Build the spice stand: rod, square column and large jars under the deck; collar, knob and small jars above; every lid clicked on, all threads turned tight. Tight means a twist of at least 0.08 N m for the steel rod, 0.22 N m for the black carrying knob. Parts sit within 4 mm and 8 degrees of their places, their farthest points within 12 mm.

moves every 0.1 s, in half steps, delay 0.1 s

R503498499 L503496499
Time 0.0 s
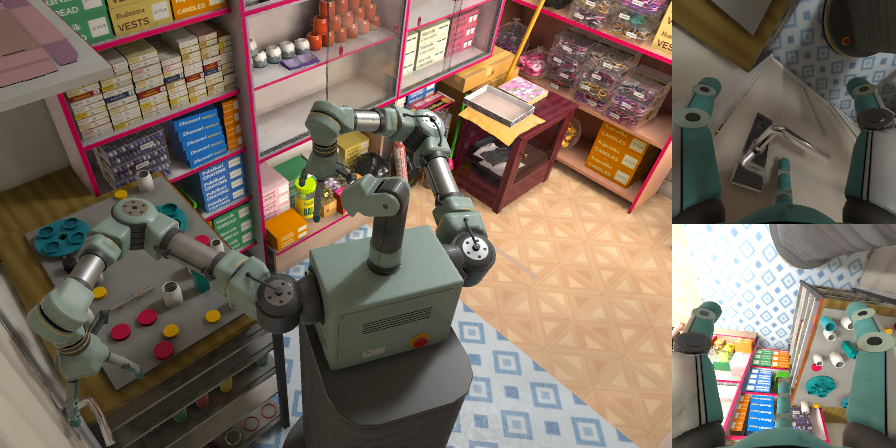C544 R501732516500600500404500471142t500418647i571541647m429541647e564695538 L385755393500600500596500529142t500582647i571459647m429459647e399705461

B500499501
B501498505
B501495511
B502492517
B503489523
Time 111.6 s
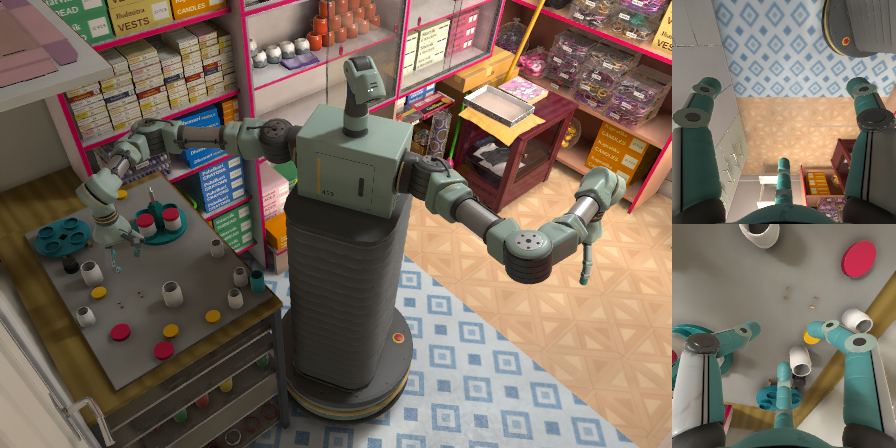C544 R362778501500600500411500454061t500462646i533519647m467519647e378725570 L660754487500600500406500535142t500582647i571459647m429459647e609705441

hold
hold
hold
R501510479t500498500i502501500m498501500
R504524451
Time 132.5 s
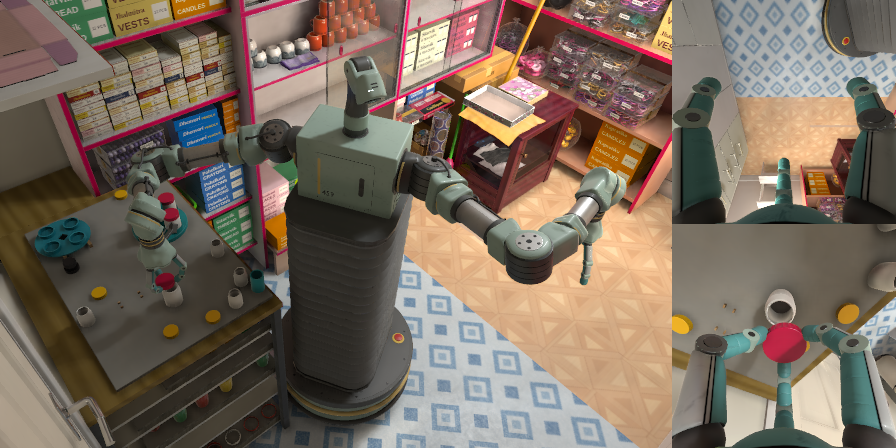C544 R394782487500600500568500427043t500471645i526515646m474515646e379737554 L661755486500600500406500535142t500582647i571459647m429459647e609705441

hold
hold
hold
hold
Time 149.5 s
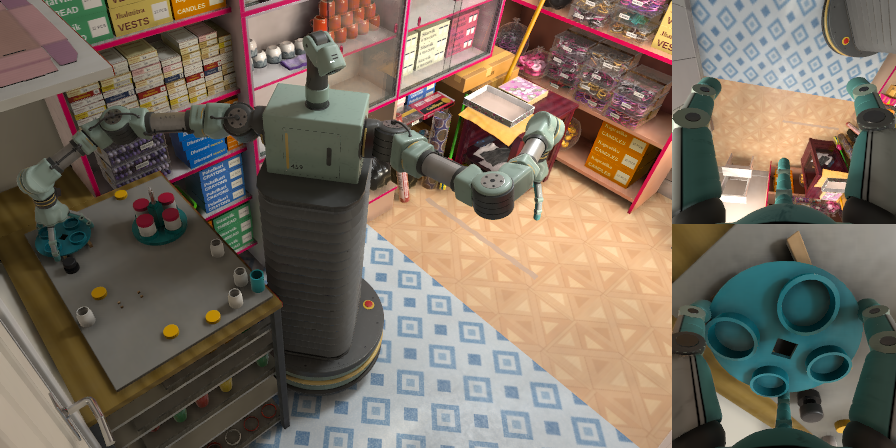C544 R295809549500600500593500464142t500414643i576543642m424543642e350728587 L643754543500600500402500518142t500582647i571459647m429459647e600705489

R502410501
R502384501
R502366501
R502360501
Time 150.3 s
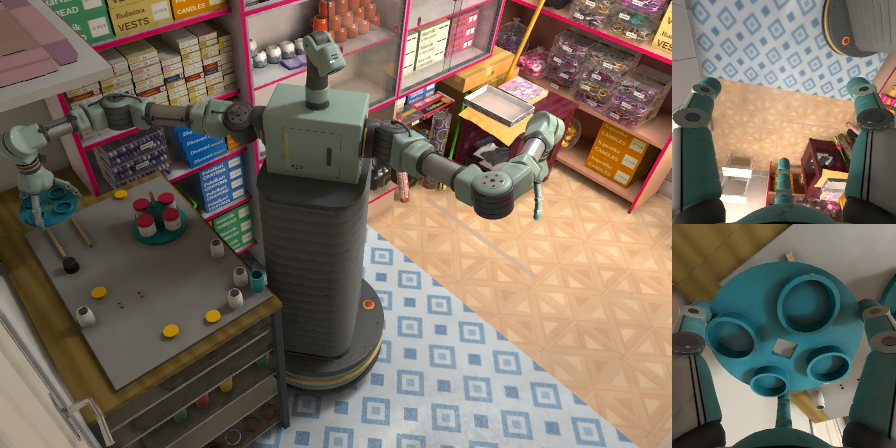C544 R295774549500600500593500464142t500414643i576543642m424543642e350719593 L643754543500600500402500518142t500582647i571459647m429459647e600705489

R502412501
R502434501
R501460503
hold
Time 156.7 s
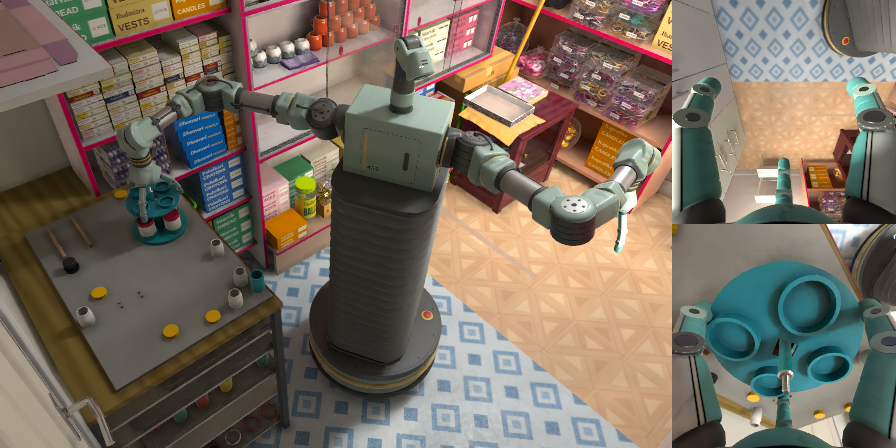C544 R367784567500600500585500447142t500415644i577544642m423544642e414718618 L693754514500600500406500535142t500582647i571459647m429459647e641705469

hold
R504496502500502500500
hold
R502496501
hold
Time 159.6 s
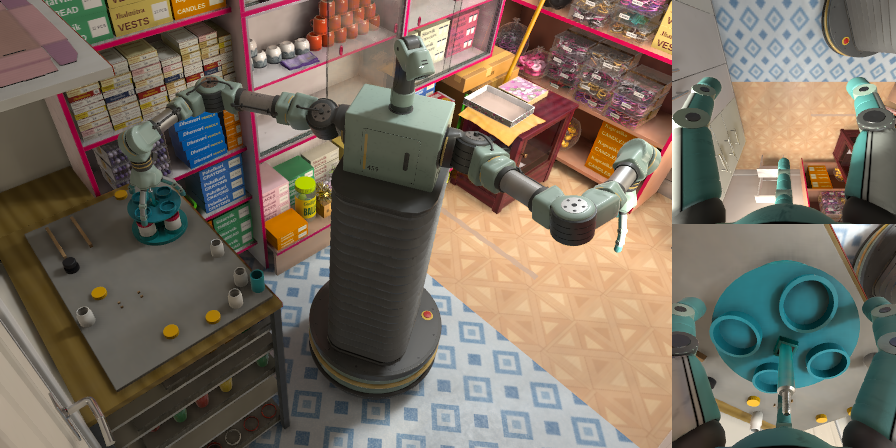C544 R366787567500600500584500446142t500406639i581546639m418547639e414719618 L693754514500600500406500535142t500582647i571459647m429459647e641705469

R502460501i502501499
R502460501m499501500
R502468501
hold
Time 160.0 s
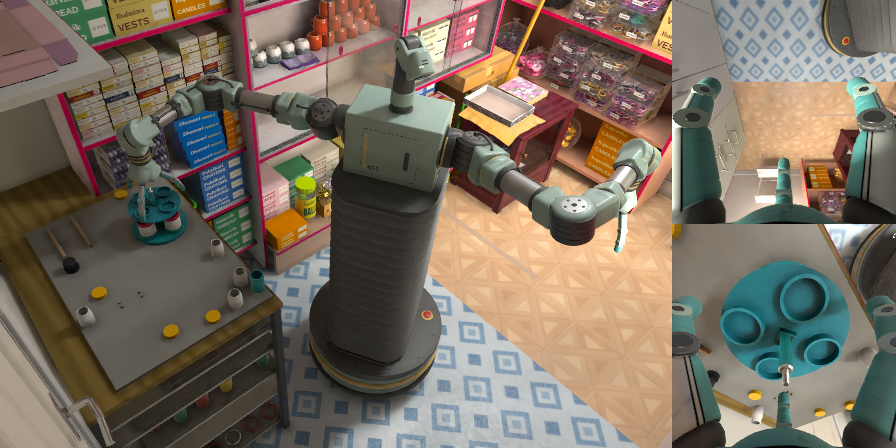C544 R366781567500600500584500447142t500404638i583547638m417548638e414718618 L693754514500600500406500535142t500582647i571459647m429459647e641705469

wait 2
R501498503
hold
R512490503500502500500t500510506i494497505m509495506
R528478502500506500500t500513508i491495507m512493508
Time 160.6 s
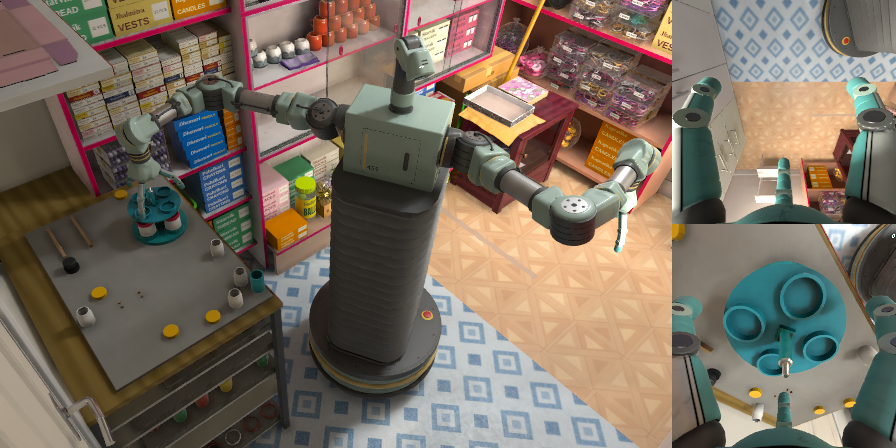C544 R367780567500600500584500446142t500405638i583547638m417548638e414718619 L693754514500600500406500535142t500582647i571459647m429459647e641705469

R561474502500512500500t500512507i490495507m512493507
R598484504500516500500t500509503i490494505m510494504
R628498501500518500500t500507501i490494503m509495502e526464557
R647508494500520500500i492495501m512493500e526468552
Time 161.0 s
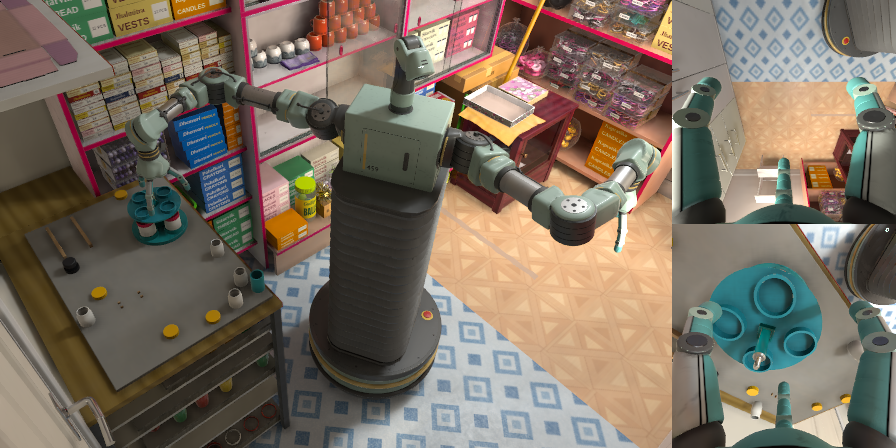C544 R376777567500600500581500441142t500420646i571541646m431540646e416714623 L693754514500600500406500535142t500582647i571459647m429459647e641705469

R648512477498522499500t500503500i488493501m510494500e518480533
R644514458498522499500t500504500i489494500m510494500e504494506
R632514437499522497500t500510500i490494500m510494500e486516473
R620514415499524497500t500510500i490494500m510494500
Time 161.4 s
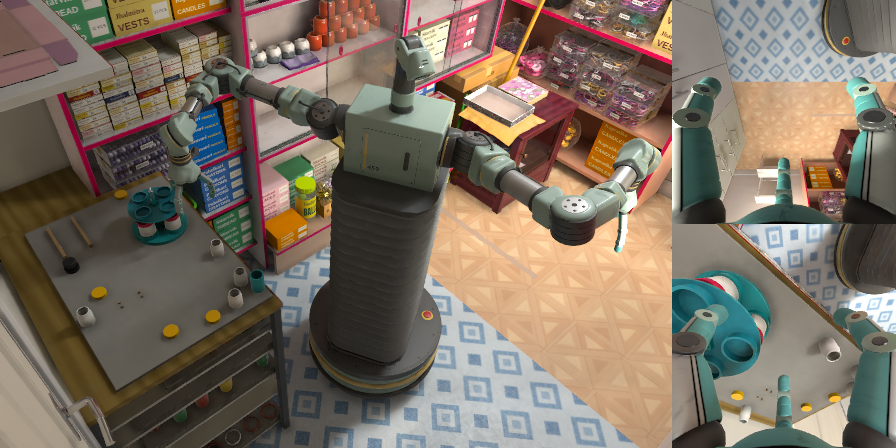C544 R399779563499600500574501432120t500426647i557533647m444532647e420710630 L693754514500600500406500535142t500582647i571459647m429459647e641705469

R609514401501524498500t500509500i490494500m510494500
R602514393500524500500t500508500i490494500m510494500
R599514390500522500500t500508500i490494500m510494500
R598514387498522499500t500509500i489494500m510494500
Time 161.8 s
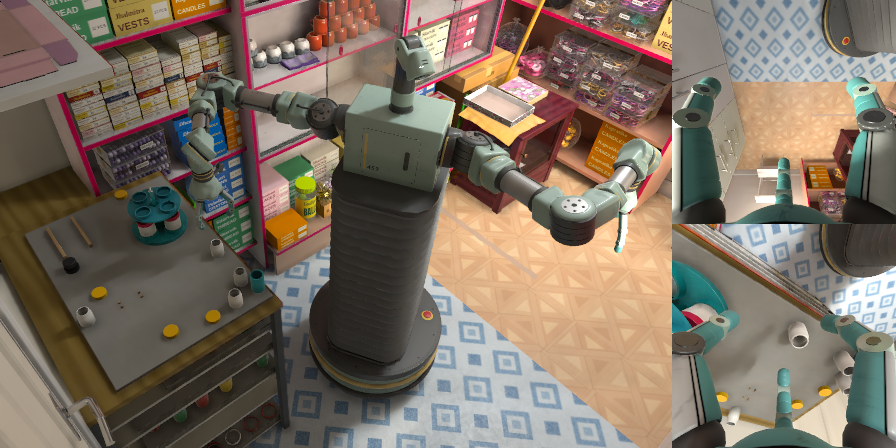C544 R417782547499600500564501423093t500439647i545526647m457525647e415717619 L693754514500600500406500535142t500582647i571459647m429459647e641705469

R598514387498522499500t500510500i489494500m511494500
R598514387498522499500t500510500i489494500m505498500
R597512389500522500500t500509500i496498500m505498500
R597512389500522500500t500511500i496498500m503498500
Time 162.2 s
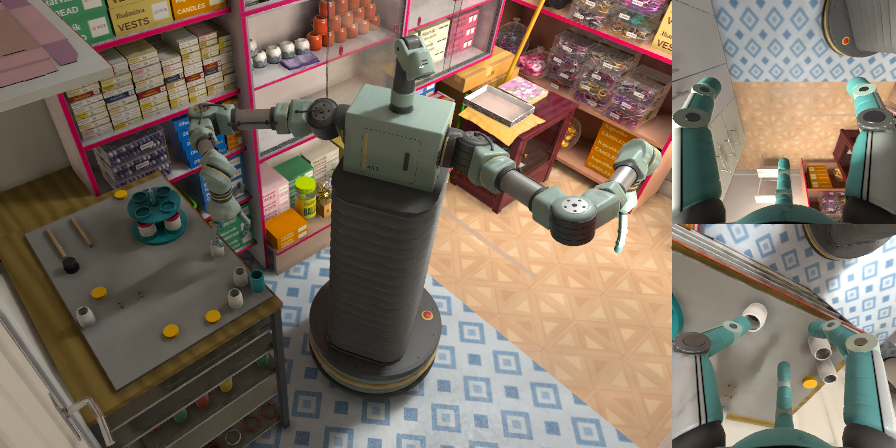C544 R432785529500600500555500416068t500451647i533519647m467519647e410730598 L693754514500600500406500535142t500582647i571459647m429459647e641705469

R594512392500522500500t500512500
R588512400500520500500t500502499i496498499m503498499
R573510415498516499500t500504499i492495498m508495498
R557506436498512499500t500502500i499499500m502499500
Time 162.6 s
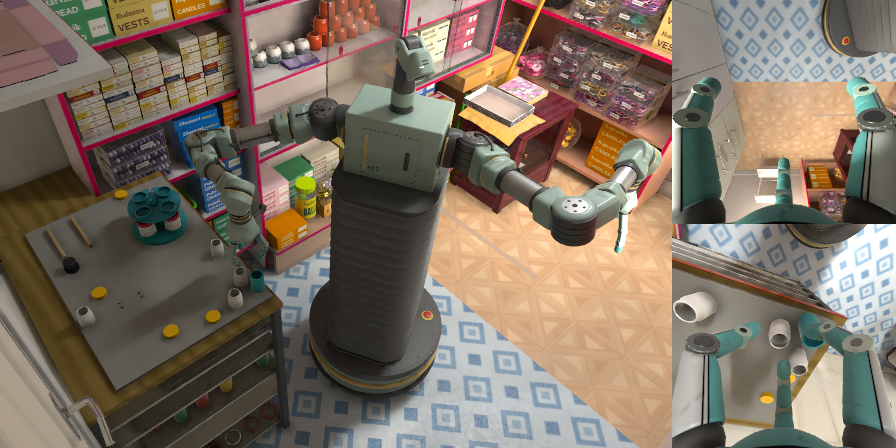C544 R447787511500600501545501411056t500460646i530517646m470517646e412737574 L693755514500600500406500535142t500582647i571459647m429459647e641705469

R538502458498508499500t500507499i496497499m505497499
Rt500503500i504502501m496502501
hold
hold
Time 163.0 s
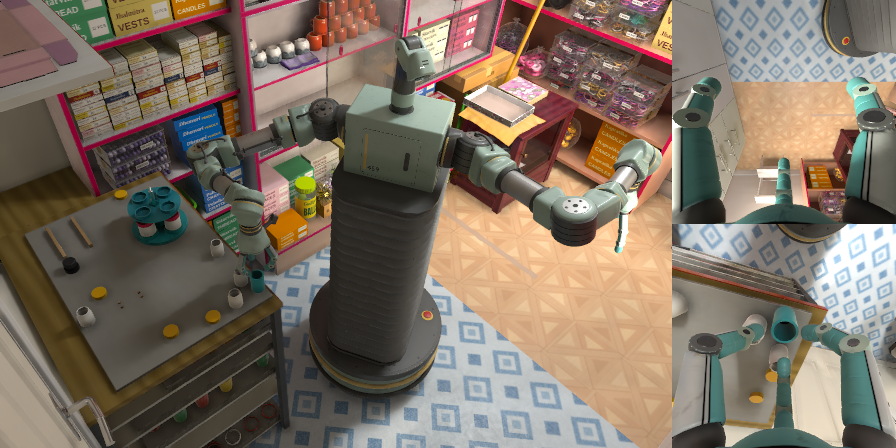C544 R453788504500600500541500409049t500466646i528516646m473515646e415739563 L693755514500600500406500535142t500582647i571459647m429459647e642705469

hold
Rm499501500
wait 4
R498500504
hold
hold
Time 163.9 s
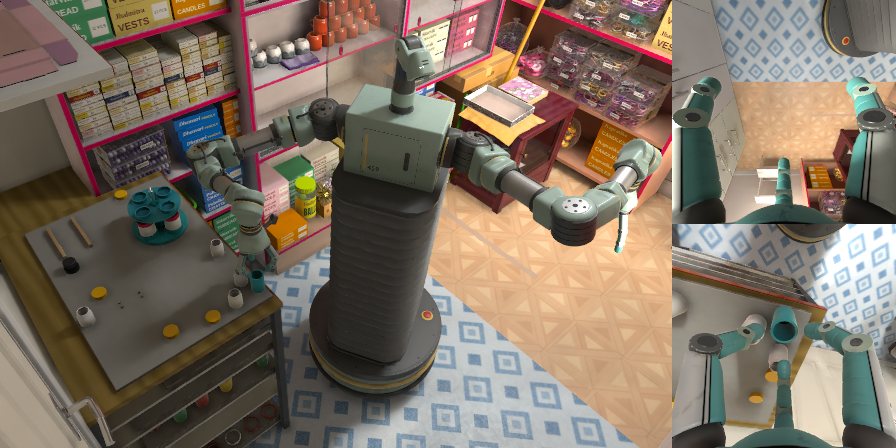C544 R453788504500600500541500409054t500465646i530517647m470517647e415739563 L693755514500600500406500535142t500582647i571459647m429459647e641705469

hold
R499516502
R501534503
R501546503
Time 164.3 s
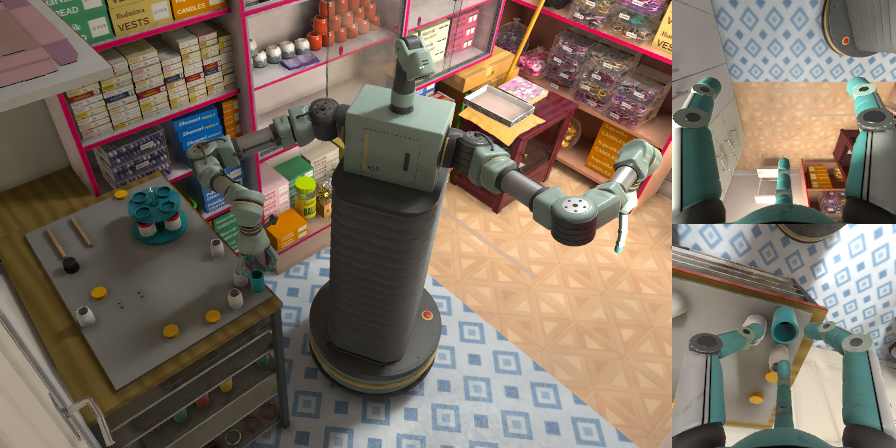C544 R453789504500600500541500409054t500465646i530517647m470517647e415739563 L693755514500600500406500535142t500582647i571459647m429459647e641705469

R501546503
R499542502
R499536502
R501524503
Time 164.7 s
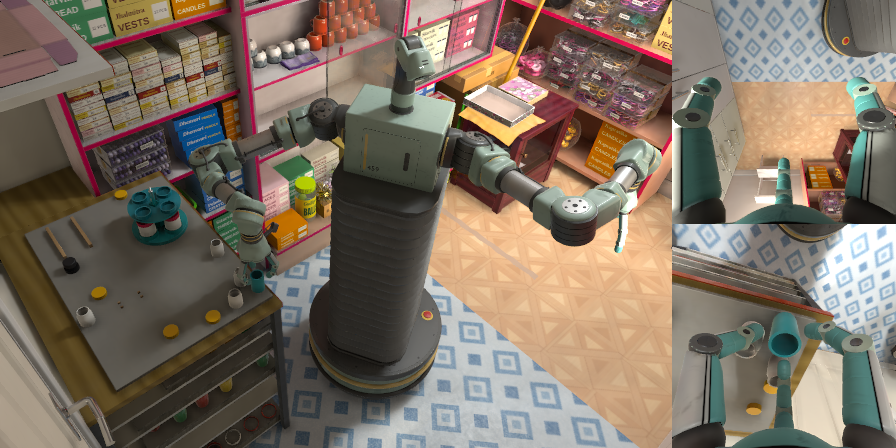C544 R453797504500600500541500409054t500465646i530517647m470517647e416744564 L693755514500600500406500535142t500582647i571459647m429459647e641705469

hold
R499502502
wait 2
Rt500503500i496498500m504498500
Rt500511500i490494500m510494500
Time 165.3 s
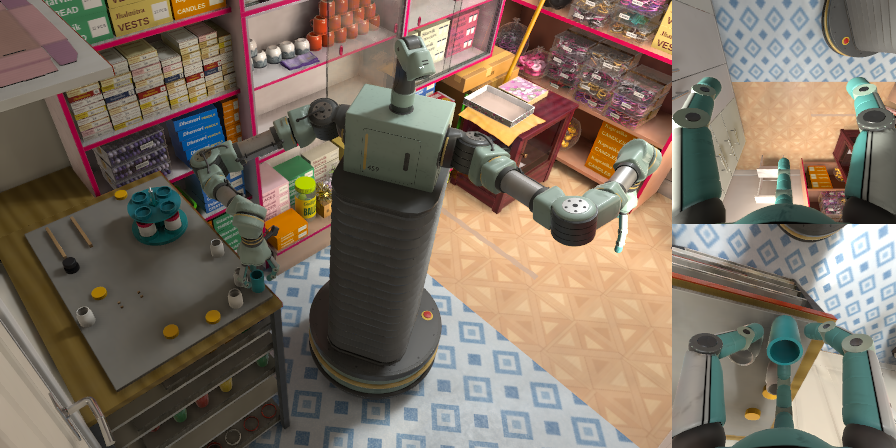C544 R453799504500600500541500409054t500465646i530517647m470517647e417746564 L693755514500600500406500535142t500582647i571459647m429459647e641705469

hold
Rt500507498i490495497m510494497
Rt500516493i478488488m522487488
Rt500526486i467481477m534481477
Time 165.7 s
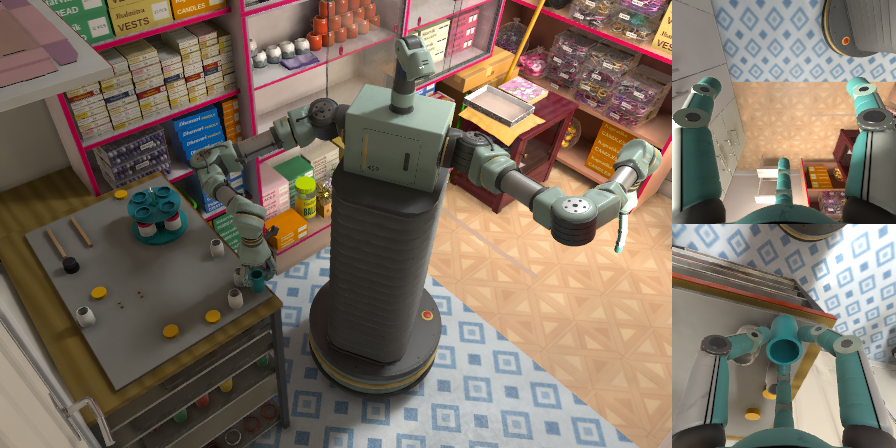C544 R453799504500600500541500409036t500474646i523513647m477513647e417746564 L693755514500600500406500535142t500582647i571459647m429459647e641705469

R501494503t500528484i465480474m536481474
R501472503t500527485i465481475
R498444504
R492408507t500526486
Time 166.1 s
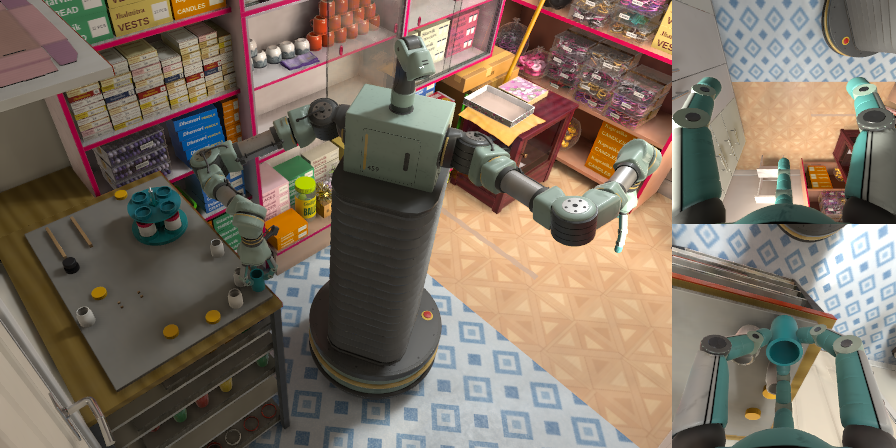C544 R453799504500600500541500409032t500477644i521512645m478512646e417746564 L693755514500600500406500535142t500582647i571459647m429459647e641705469

R482384516e484428501
R464378529e477422525
R444384544e477430549
R421408560
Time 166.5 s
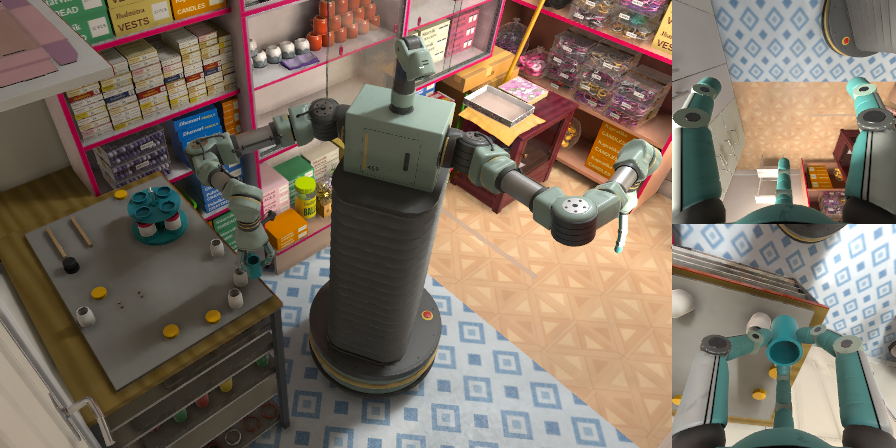C544 R451783506500600500541500409032t500477644i521512645m478512646e414735565 L693755514500600500406500535142t500582647i571459647m429459647e641705469

R404426572
R393448580
R390458583
R387464584
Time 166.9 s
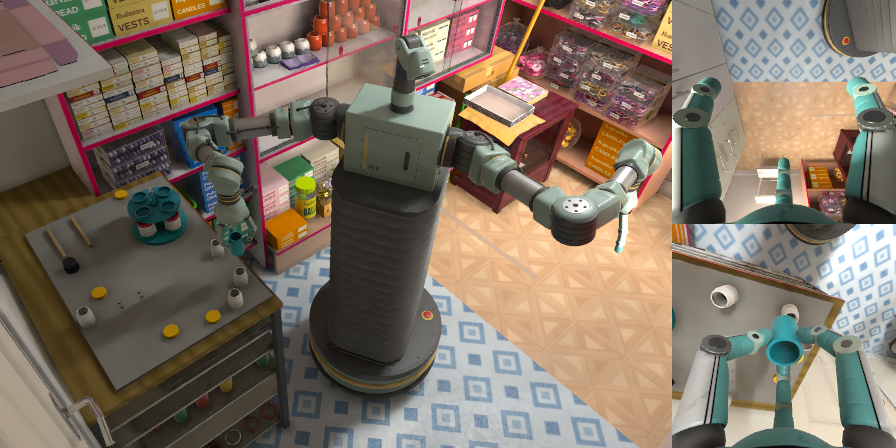C544 R437770516500600500541500409032t500477644i521512645m478512646e410727579 L693755514500600500406500535142t500582647i571459647m429459647e642705469

R388464582
R387466584
R389464584
R389466584501502503500
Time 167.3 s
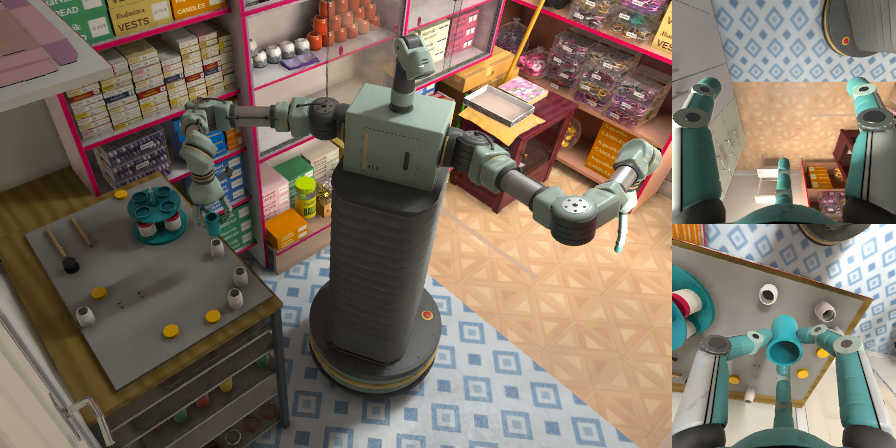C544 R419764529501600500541499409032t500477644i521512645m478512646e410722597 L693754514500600500406500535142t500582647i571459647m429459647e641705469

R389464584
R390464583
R388464582m537482474
R388464582
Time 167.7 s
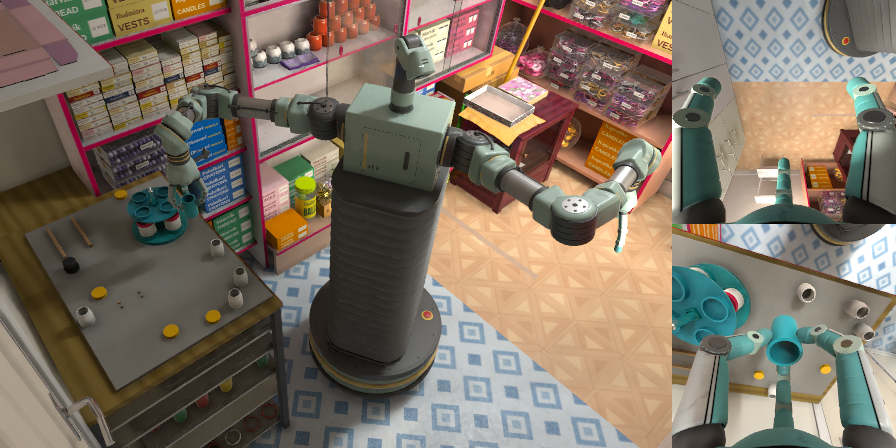C544 R401759542500600500540500408032t500477644i521512645m478512646e412719609 L693754514500600500406500535142t500582647i571459647m429459647e641705469

R390466583
R390466583
R392466582
R400472576
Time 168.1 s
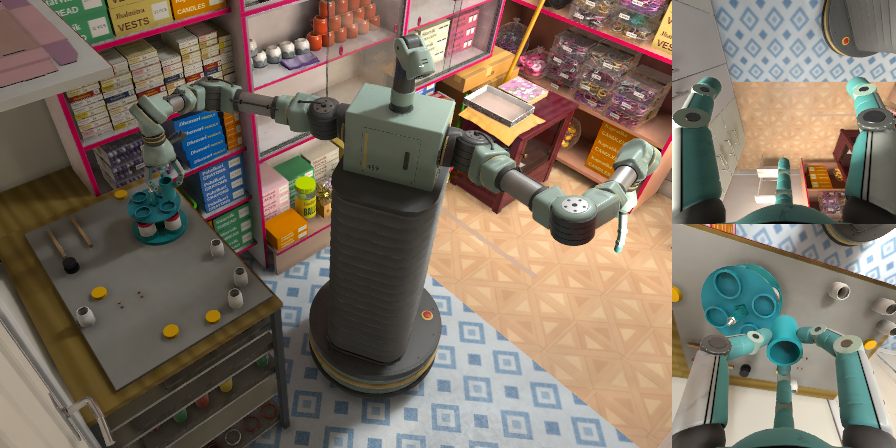C544 R383754555500600500540500408032t500477644i522512645m478512646e413717615 L693754514500600500406500535142t500582647i571459647m429459647e641705469

R413482567
R440502547
R468520525
R489522510
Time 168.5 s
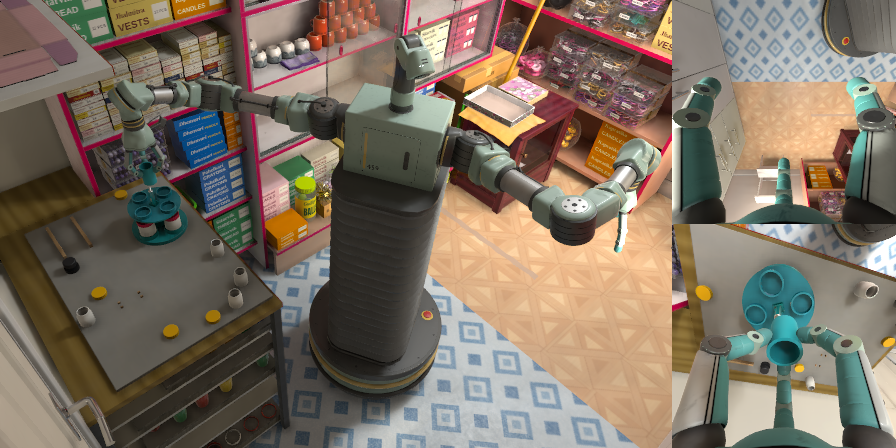C544 R368751566500600500540500408032t500477644i522512645m478512646e413717614 L693754514500600500406500535142t500582647i571459647m429459647e641705469

hold
hold
hold
hold
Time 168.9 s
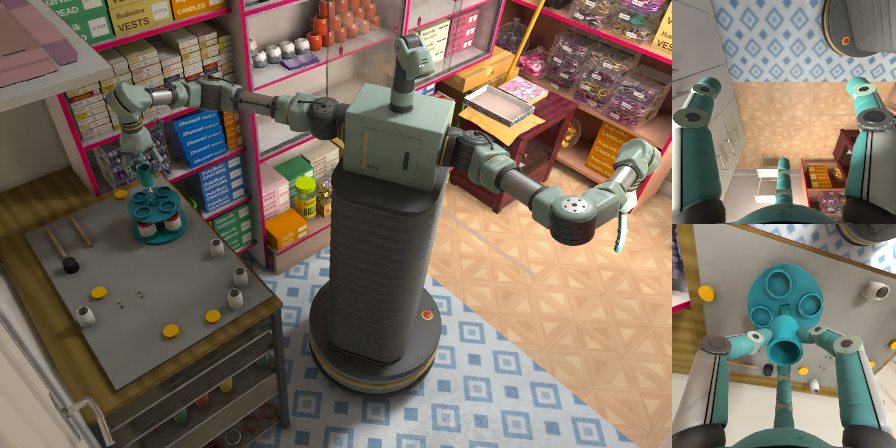C544 R367754567500600500540500408032t500477644i522512645m478512646e413717615 L693754514500600500406500535142t500582647i571459647m429459647e641705469

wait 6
R504496500
R506496501
hold
hold
Rt500525487i464482476
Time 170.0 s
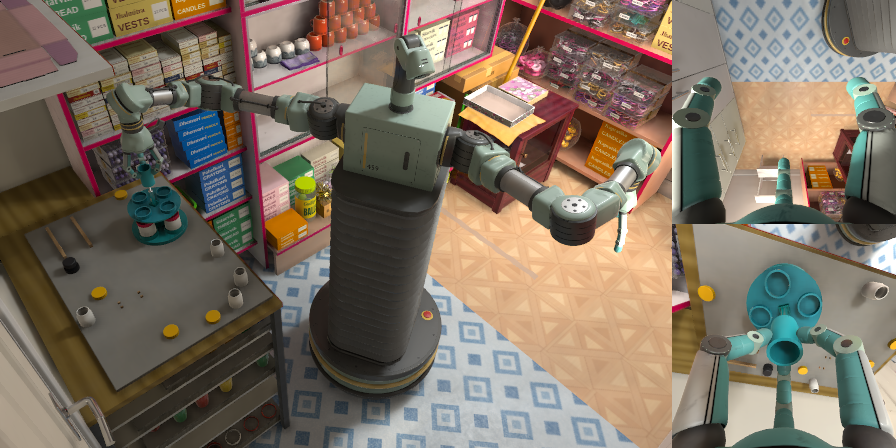C544 R367754567500600500540500408032t500477644i522512645m478512646e413717615 L693754514500600500406500535142t500582647i571459647m429459647e641705469

hold
hold
R499506502498500499500
R497516501
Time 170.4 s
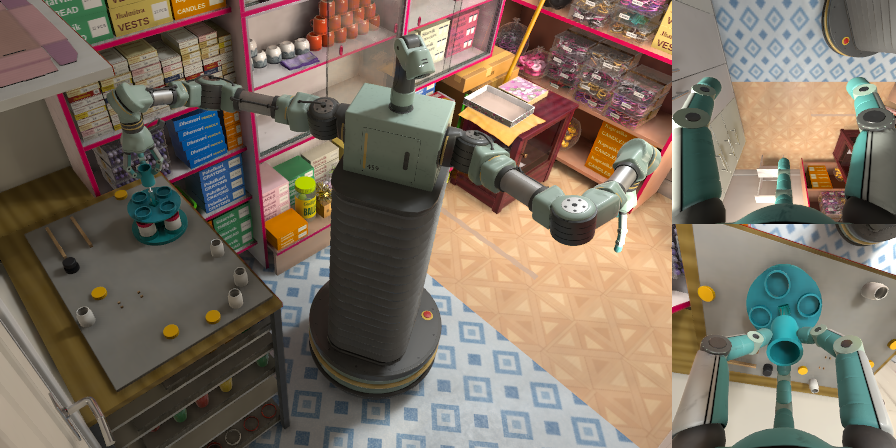C544 R367754567500600500540500408032t500477644i521512645m478512646e413717615 L693754514500600500406500535142t500582647i571459647m429459647e641705469

R499528502
R499534502
R502538501
R502542501
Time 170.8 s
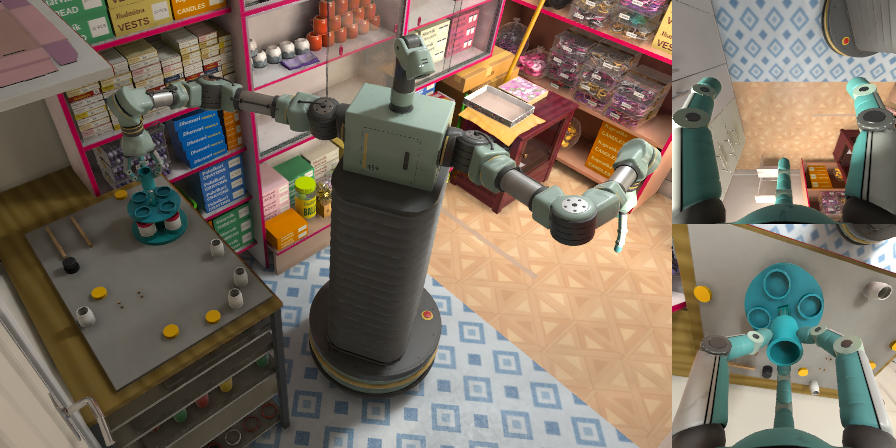C544 R367758567500600500540500408032t500477644i521512645m478512646e414717616 L693754514500600500406500535142t500582647i571459647m429459647e641705469

R502550501
R502556501
R502554501
R503544504
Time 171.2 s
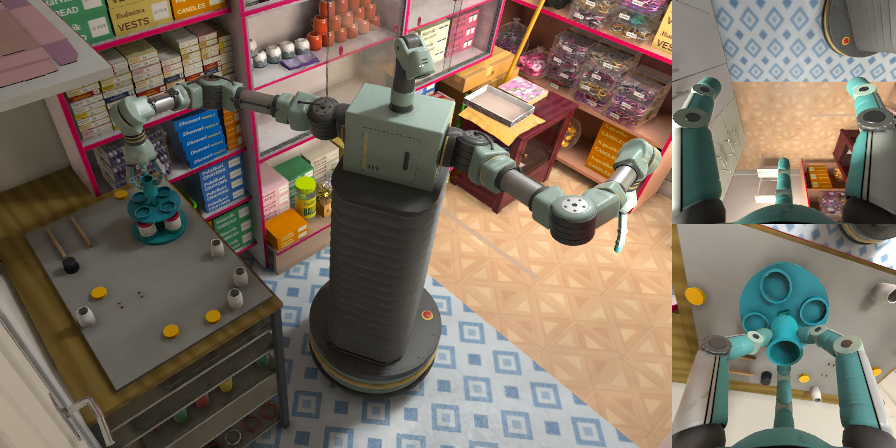C544 R367766567500600500540500408032t500477644i521512645m478512646e414717618 L693754514500600500406500535142t500582647i571459647m429459647e641705469

R503528504
hold
hold
hold
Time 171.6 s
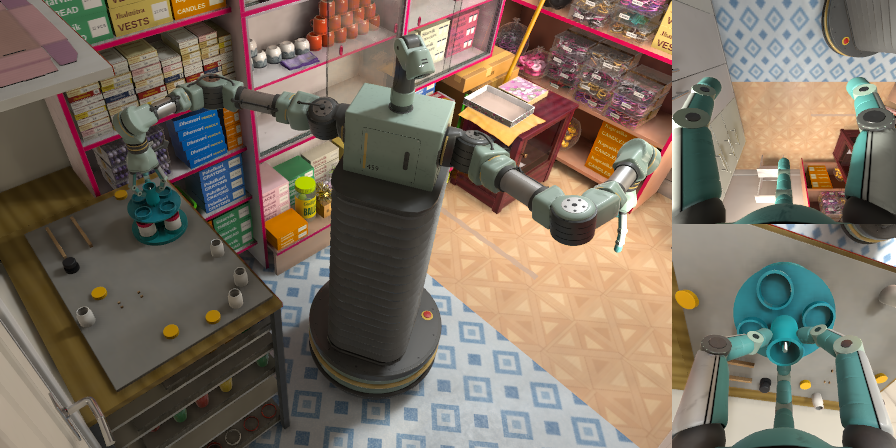C544 R367772567500600500540500408032t500477644i521512645m478512646e415717619 L693754514500600500406500535142t500582647i571459647m429459647e641705469

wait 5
R502500501
R500504500i464482475m537482473
R500508500
R500510500
R502510501
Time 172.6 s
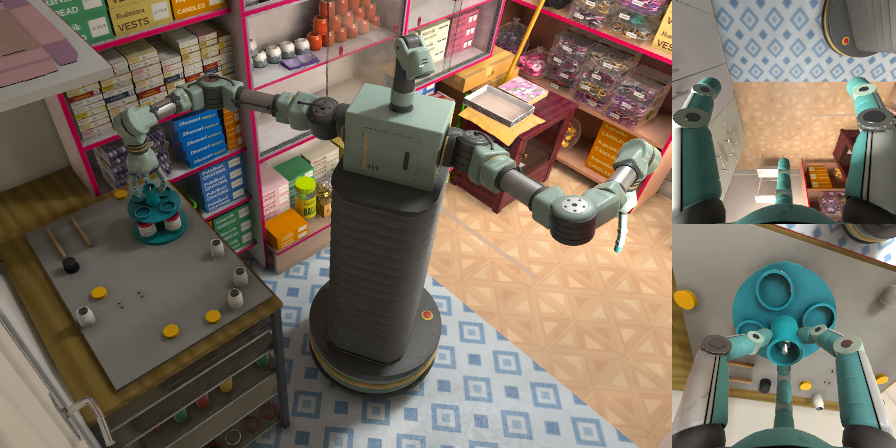C544 R367773567500600500540500408032t500477644i521512645m478512646e415717619 L693754514500600500406500535142t500582647i571459647m429459647e641705469

R502512501
hold
hold
hold
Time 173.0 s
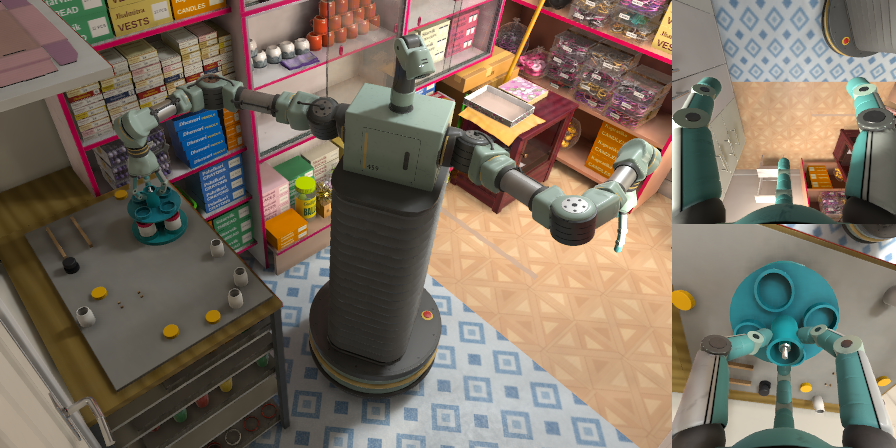C544 R367775567500600500540500408032t500477644i521512645m478513646e415717619 L693754514500600500406500535142t500582647i571459647m429459647e641705469

hold
Rt500519491i471486483m530486482
Rt500507498i489495496m511495496
R501494503t500499500i501500500m499500500
Rt500498500i501501500m499501500
R501492503t500497500i502501500m498501500
R502492501t500497500i503502500m497502500
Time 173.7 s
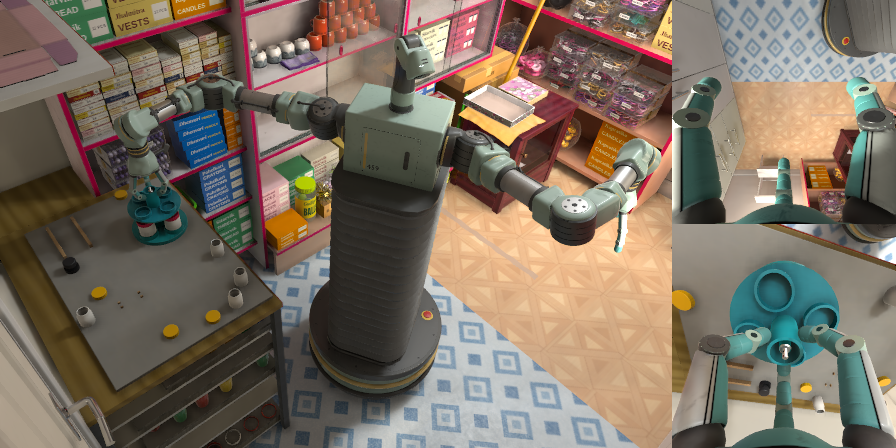C544 R367775567500600500540500408038t500474645i524513646m476514646e415717619 L693754514500600500406500535142t500582647i571459647m429459647e641705469

R502488501t500495501i505503500m496503500
R502484501t500495501
R502474501t500496501
R502464501
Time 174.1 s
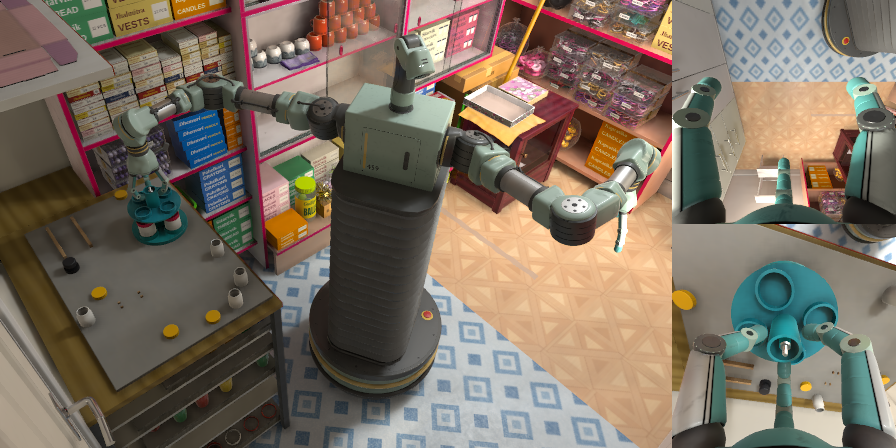C544 R367773567500600500540500408048t500469646i528516646m472516646e415717619 L693754514500600500406500535142t500582647i571459647m429459647e641705469

R502448501m499500500
R501436503t500499500
R501436503
R501446503
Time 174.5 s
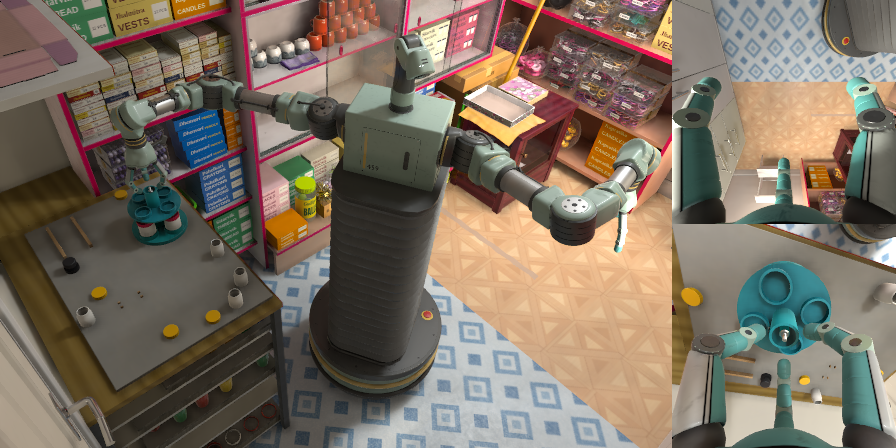C544 R367765567500600499540499408050t500467646i529516646m471516646e414717618 L693754514500600500406500535142t500582647i571459647m429459647e641705469

R503466504
hold
hold
R502496501
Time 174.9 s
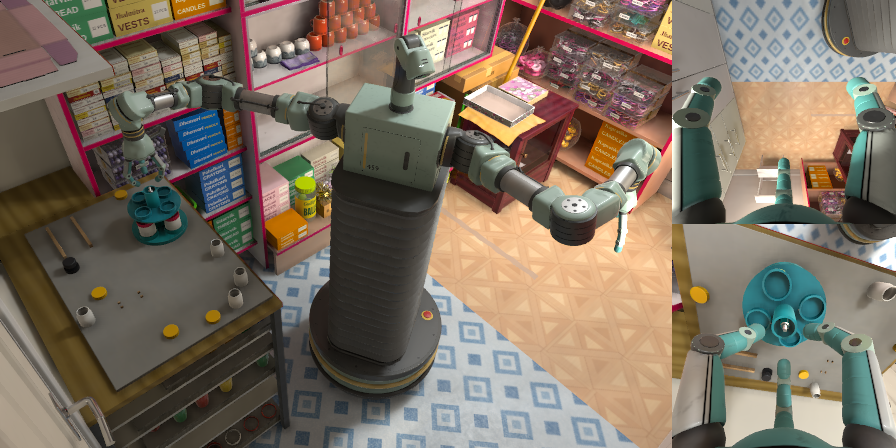C544 R367760567500600500540500408050t500467646i529516646m471516646e414717617 L693754514500600500406500535142t500582647i571459647m429459647e641705469

hold
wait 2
B502497502
B507488507
B514475515
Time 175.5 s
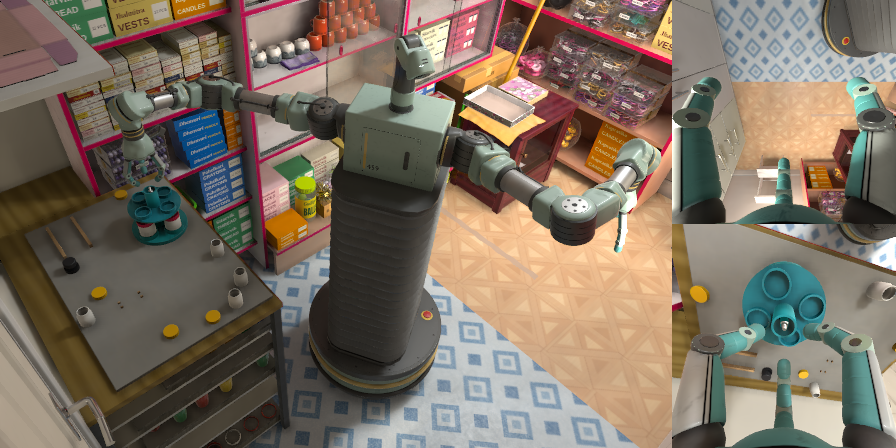C544 R366760566500600499540500408050t500467646i529516646m471516646e414717617 L693755515500600500406500535142t500582647i571459647m429459647e641705469

B522462523
B528452530
B532446533
B533444534
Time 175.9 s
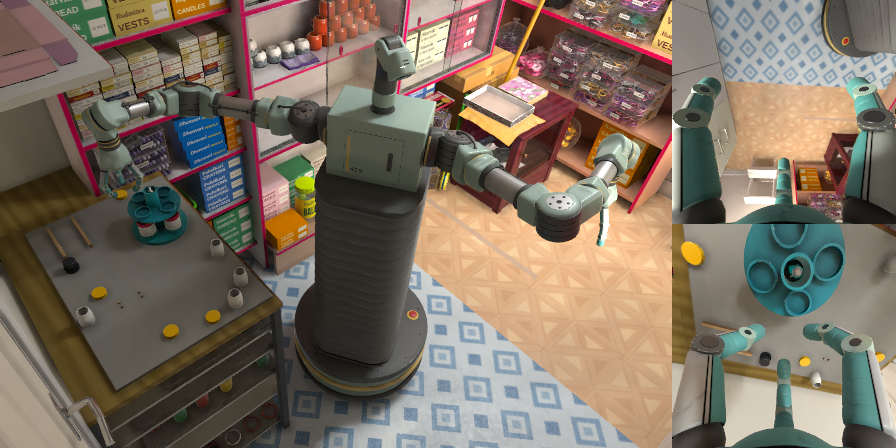C544 R350760551500600499546500411050t500467646i529516646m471516646e397717606 L679754521500600500404500529142t500582647i571459647m429459647e632705471

R504496502 B532447533
B529453530
B523462524
B515474516
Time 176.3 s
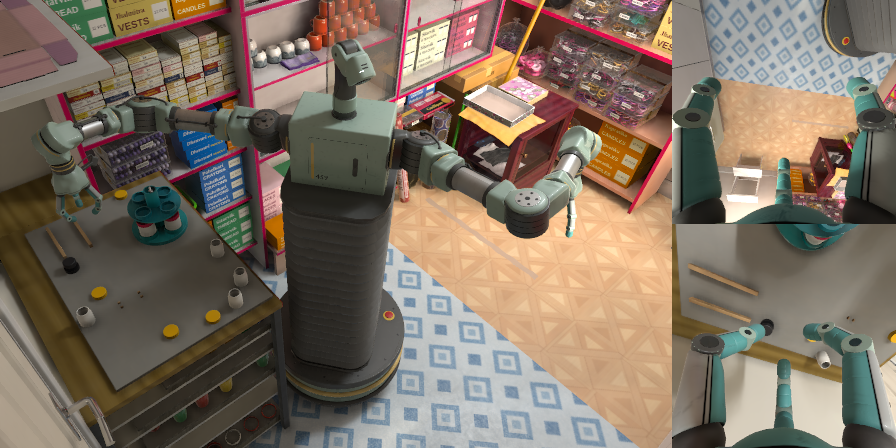C544 R329761528500600500554499416050t500467646i529516646m471516646e371717587 L659754527500600500402500520142t500582647i571459647m429459647e618705474

B507488508
hold
hold
R505494503500500500500
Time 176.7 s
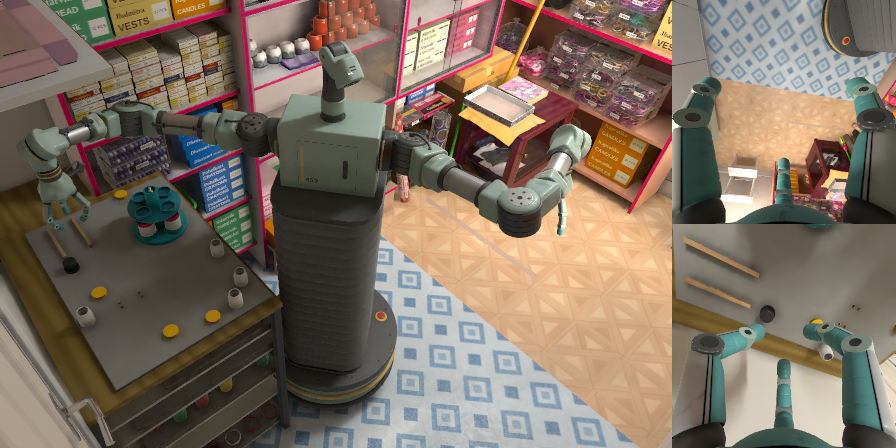C544 R325760523500600500556500417050t500467646i529516646m471516646e363717581 L656754528500600500402500518142t500582647i571459647m429459647e614705475

hold
hold
hold
hold
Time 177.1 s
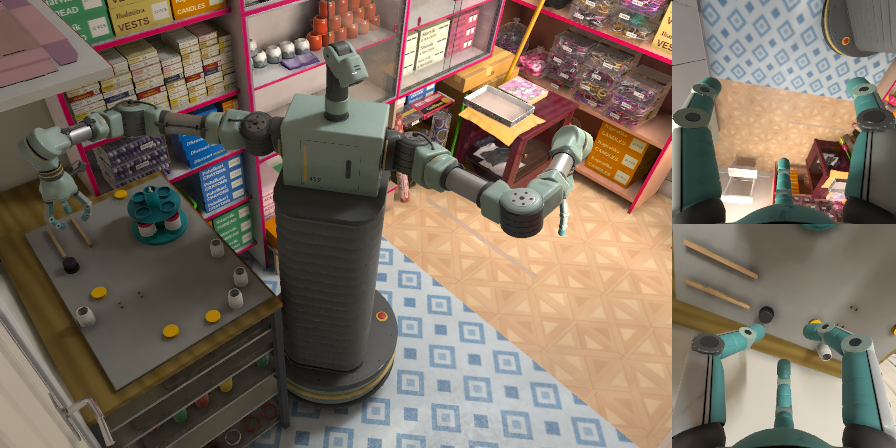C544 R326760522500600500556500417050t500467646i529516646m471516646e363717580 L656754528500600500402500518142t500582647i571459647m429459647e613705475

hold
hold
hold
hold
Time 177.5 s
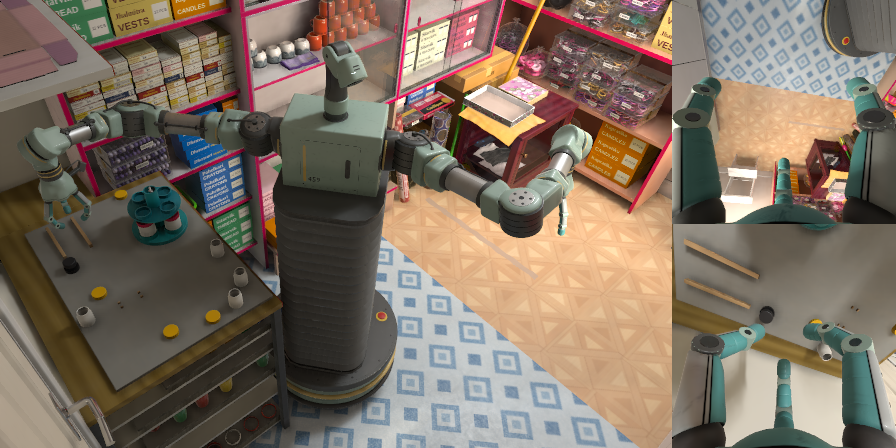C544 R326760523500600500556500417050t500467646i529516646m471516646e363717580 L656754528500600500402500518142t500582647i571459647m429459647e613705475

hold
R491518500500490500500
R483540499500480500500
R470570497500466500500
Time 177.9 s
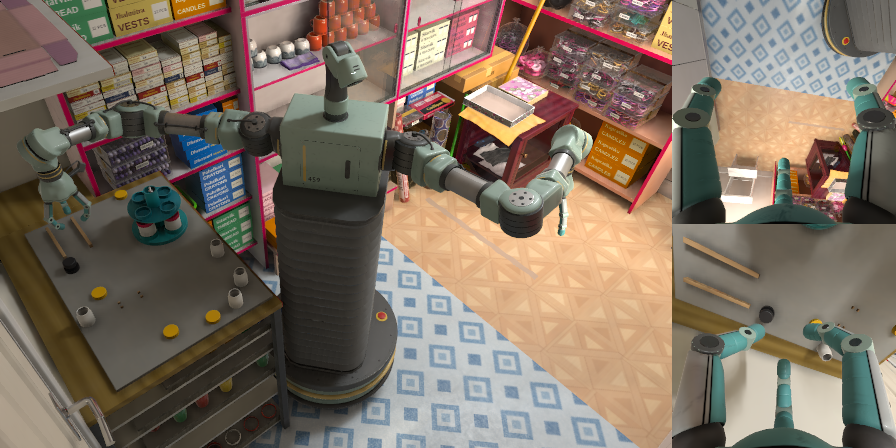C544 R325761522500600500557500418050t500467646i529516646m471516646e363717580 L656754528500600500402500518142t500582647i571459647m429459647e613705475

R461590493499458502500
R454604494499452502500
R452606493499450502500
R457600493499452502500
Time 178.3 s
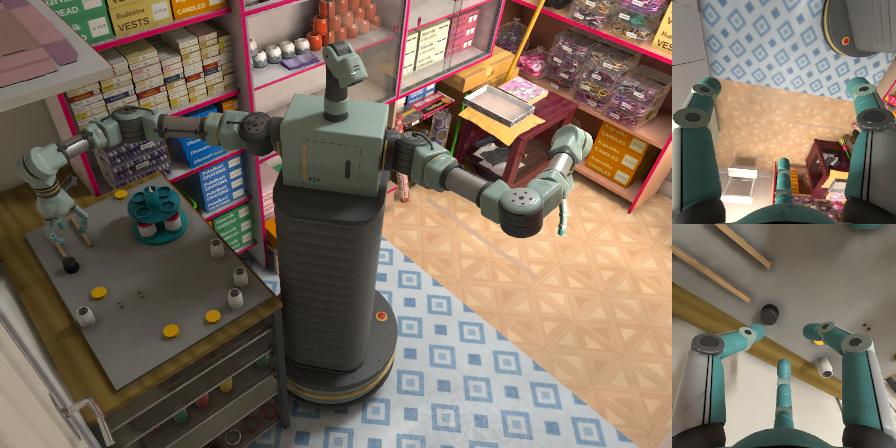C544 R319776521501600500574500433050t500467646i529516646m471516646e363719577 L656754528500600500402500518142t500582647i571459647m429459647e613705475

R461588495499456502500
R469570496499466502500
R477550498499474502500
R487528498
